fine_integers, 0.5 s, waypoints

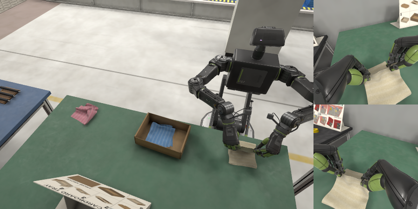R 643 -49 88, -7 46 -88, 100 7 -4, 0, tips 16 37 125, 22 50 126, 4 48 126, -12 47 122, -28 49 109. L 635 44 83, -2 -47 -88, -100 -6 5, 0, tips 14 -39 126, 21 -50 125, 4 -51 126, -13 -47 122, -28 -49 110. Base. Camera 1294 -276 1014, -64 -22 -73, -31 95 -2
64256,-4942,8766,-18733,-19795,-4185,0,1552,3686,12545,2155,5009,12560,354,4839,12630,-1248,4698,12187,-2787,4925,10915,63516,4423,8286,20043,-18612,4508,0,1389,-3927,12580,2088,-5008,12542,388,-5075,12575,-1254,-4695,12180,-2801,-4876,10952,0,0,0

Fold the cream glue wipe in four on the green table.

67245,-4844,4702,-18397,-19045,-2595,0,1566,4916,12176,2075,4339,12304,436,4432,12347,-1248,4693,12188,-2793,4919,10915,66295,4504,4347,19963,-17556,3033,0,1674,-6194,11714,1970,-3824,12057,437,-4576,12324,-1252,-4736,12174,-2755,-4958,10949,17,0,-1
